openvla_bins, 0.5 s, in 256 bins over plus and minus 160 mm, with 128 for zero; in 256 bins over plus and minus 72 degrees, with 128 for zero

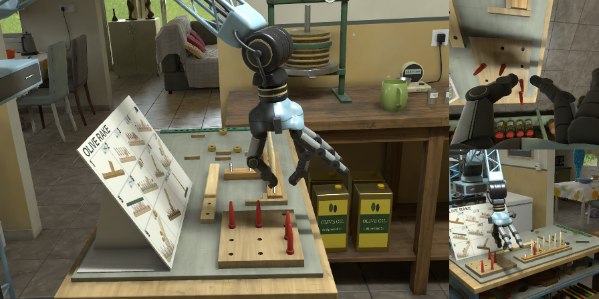R 126 59 1045, 15 93 34, 99 -13 -8, 22, tips 0 -24 176, 30 124 157, 0 22 178, -30 125 157. Base. Camera 565, -5 -94 -34

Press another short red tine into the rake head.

130 163 90 128 128 128 37 128 128 128 128 128 128 128 128 128 128 128 128 128 128 128
